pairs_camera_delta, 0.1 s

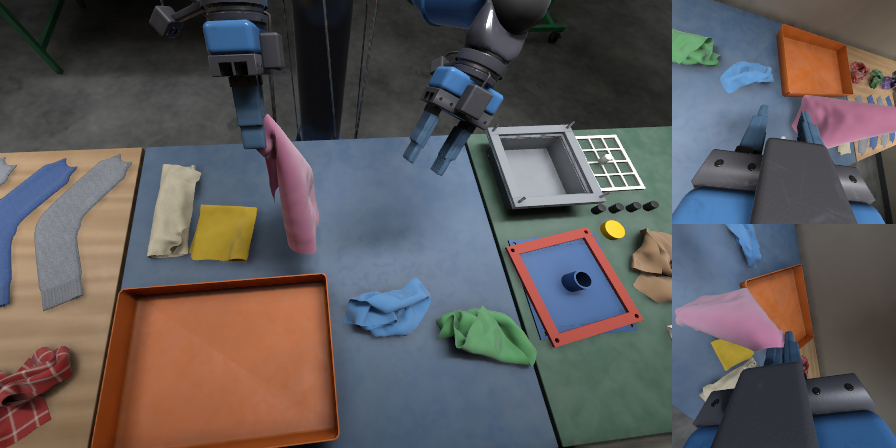R -105 -112 393, 4 89 46, 2 46 -89, 6. L 141 -101 473, -41 83 39, -91 -31 -29, 43. Base. Camera 704, 6 -39 -92

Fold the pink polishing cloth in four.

R: position x=+1 y=+0 z=-1 grip=-5 | L: position x=+4 y=+3 z=+18 rotation rx=-3.8 ry=+3.1 rz=+6.6
